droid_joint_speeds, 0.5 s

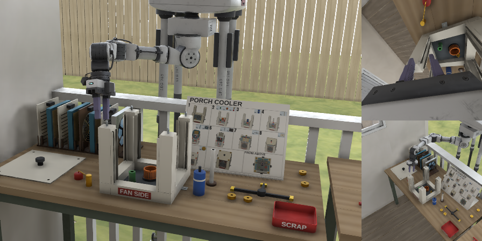R joints 52 95 -86 73 -84 75 120, 903 -125 257, 31 16 -94, -94 17 -28, 38. Torso joints 671. Base. Camera 2147 493 658, -93 -25 -29, -27 96 3

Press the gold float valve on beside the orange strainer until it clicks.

[-0.27, -0.17, -0.10, -0.73, 0.12, 0.10, 0.43, 0.65, 0.000, 0.000, 0.000, 0.000]
